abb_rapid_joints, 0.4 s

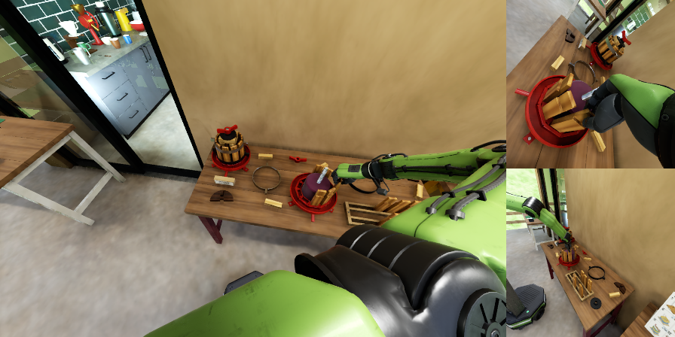R joints -54 91 79 25 50, 349 -549 218, 13 -18 -97, 76 65 -2, 6, tips 15 35 125, 24 56 126, 6 55 126, -10 43 56. Torso joints 891. Base. Head -23 53. Camera 119 -30 859, 56 -24 -80, -39 -92 0
MoveAbsJ [-54.3,91.2,79.1,25.2,50.5], vmax, fine, tool0;
g_MoveTo 5.6;
Set_thumb [14.8,35.0,124.8];
Set_index [23.6,55.9,125.7];
Set_middle [6.1,55.2,125.6];
Set_ring [-9.9,42.7,55.6];
Set_torso [891.4];
Set_base [0.0,0.0,0.0];
Set_head [-22.9,52.7];

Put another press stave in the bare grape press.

MoveAbsJ [-54.2,90.7,80.9,22.7,48.8], vmax, fine, tool0;
g_MoveTo 0.0;
Set_thumb [15.2,47.0,121.3];
Set_index [22.5,50.0,123.7];
Set_middle [5.8,49.8,123.1];
Set_ring [-9.9,41.9,56.0];
